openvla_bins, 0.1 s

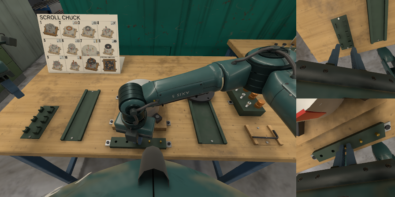R -37 145 464, 1 69 73, 97 16 -16, 6. L -433 -21 435, 0 67 74, 86 38 -35, 29. Base. Head 2 47. Camera 1331, 0 -68 -73

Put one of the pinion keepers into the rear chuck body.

128 128 128 128 128 128 0 128 128 128 128 128 128 67 128 128 128 128 128
